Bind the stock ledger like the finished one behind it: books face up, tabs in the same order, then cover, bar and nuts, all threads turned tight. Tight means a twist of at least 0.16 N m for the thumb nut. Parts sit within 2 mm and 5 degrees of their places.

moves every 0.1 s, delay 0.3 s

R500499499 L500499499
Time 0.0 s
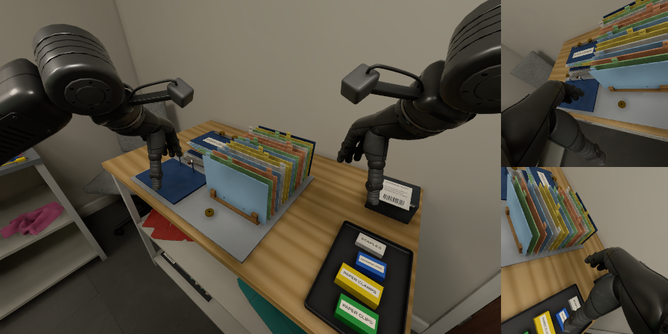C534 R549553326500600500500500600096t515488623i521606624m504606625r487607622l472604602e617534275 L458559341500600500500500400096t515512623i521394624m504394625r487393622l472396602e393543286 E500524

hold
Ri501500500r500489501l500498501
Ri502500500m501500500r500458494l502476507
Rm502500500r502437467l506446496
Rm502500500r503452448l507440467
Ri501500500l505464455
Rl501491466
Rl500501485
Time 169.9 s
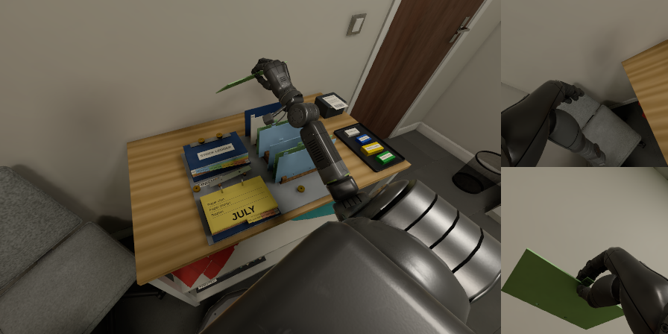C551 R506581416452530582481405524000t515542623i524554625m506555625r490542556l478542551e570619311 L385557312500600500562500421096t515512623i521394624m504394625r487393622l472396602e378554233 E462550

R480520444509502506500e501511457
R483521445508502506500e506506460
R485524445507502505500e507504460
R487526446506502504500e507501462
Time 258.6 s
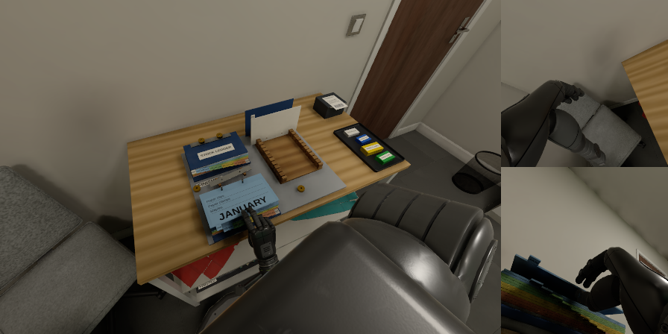C550 R499647325461509592503401511007t514534624i523556625m505557625r490543556l478542551e578625255 L385557312500600500562500421096t515512623i521394624m504394625r487393622l472396602e378554233 E462550

R498477507t501501500i500502500m501501500r500498506l500499503
R493475522499499499500r500499504l500499503
R489472536r500497504l501498504
R488469544498498498500r500498504l501499505
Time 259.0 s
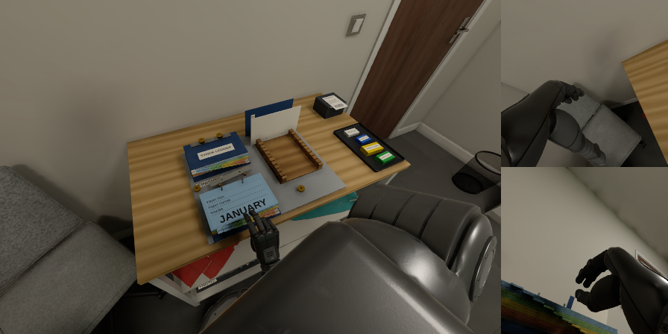C550 R500642322461509592503401511007t514534624i523556625m505557625r490542557l478541552e580623253 L385557312500600500562500421096t515512623i521394624m504394625r487393622l472396602e378554234 E462550

R489468549498497498500e502504525
R492468551498497498500i500501500r500500502l500500502e502504528
R495470553497497497500r500500502l500500501e501503529
R498471554497497497500r500501501
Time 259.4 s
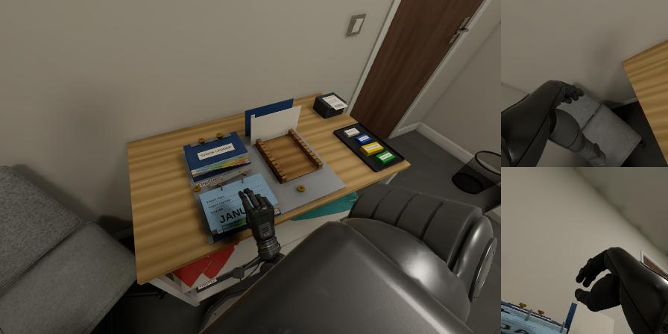C550 R496630339459512590500401513008t515535624i523557625m506558625r490539564l479539558e581624259 L385557312500600500562500421096t515512623i521394624m504394625r487393622l472396602e378554233 E462550

R501473555496496496500r500501501
R504475557496496496500
R507478557495496496500
R510480557495496495500
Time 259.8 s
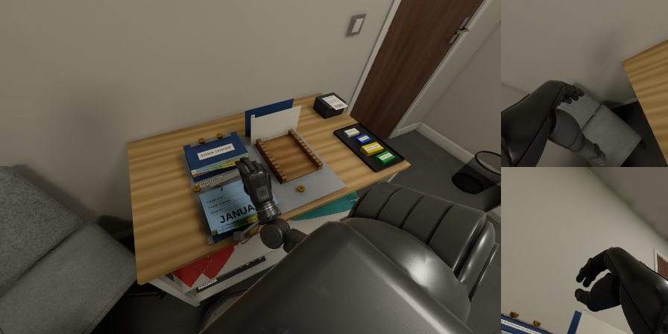C550 R494620357456516588497401516008t515535624i523558625m506558625r490540565l479539559e581625268 L385557312500600500562500421096t515512623i521394624m504394625r487393622l472396602e378554233 E462550

R513482558494496494500
R515484558494496493500
R518486558493496493500e505488541
R520488558492496492500
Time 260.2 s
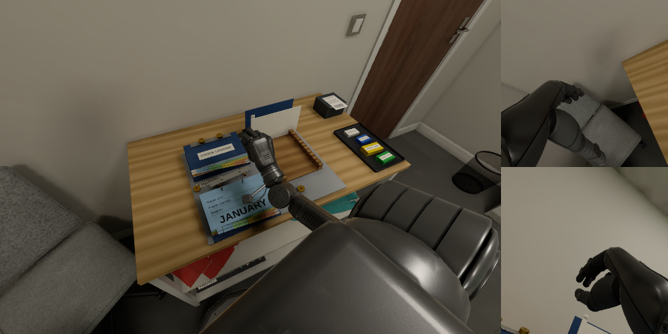C550 R497612379452524584489403522008t515535624i523558625m506558625r490540566l479539559e581625281 L385557312500600500562500421096t515512623i521394624m504394625r487393622l472396602e378554233 E462550

R523491557490496491500
R525493557489496490500e494487536
R527496554488497489500e488489535
R528498552486498487500e490485537
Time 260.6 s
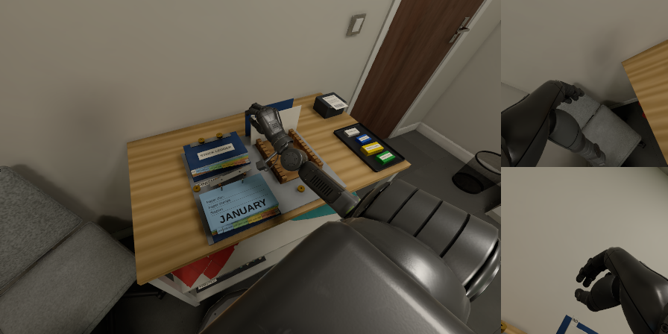C551 R504607405450540577476408532008t515535624i523558625m506558625r490540566l479539559e582619300 L385557312500600500562500421096t515512623i521394624m504394625r487393622l472396602e378554233 E462550

R528502546484500487500
R527503538484502487500
R524505528484504488500
R521506520483505488500
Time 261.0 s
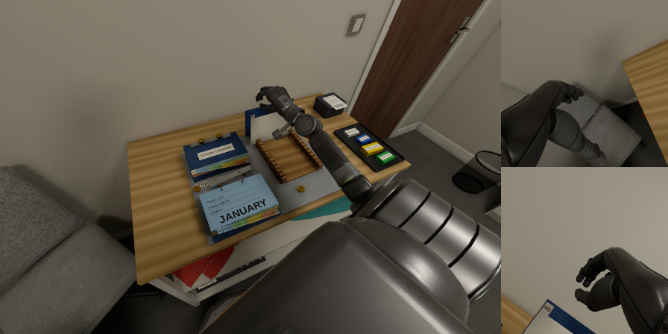C551 R513607422454558567463419544008t515535624i523558625m506558625r490540566l479539559e580615310 L385557312500600500562500421096t515512623i521394624m504394625r487393622l472396602e378554233 E462550

R517506513483506489500
R514506509483507490500
R511506504483508491500
R510506500483509492500
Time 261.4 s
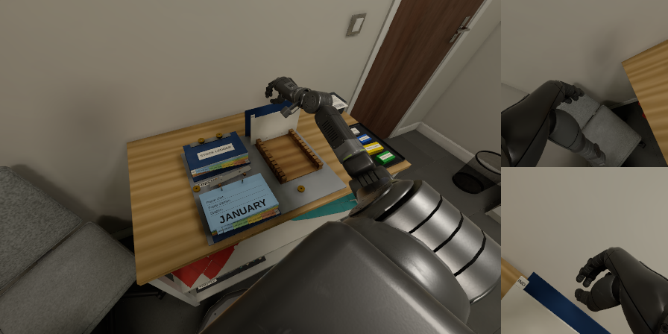C551 R523610433468578553453438563008t515535624i523558625m506558625r490540566l479539559e579606322 L385557312500600500562500421096t515512623i521394624m504394625r487393622l472396602e378554233 E462550

R507506496484508493500
R505506494485508494500
R503504494488507496500
R502502495492505497500
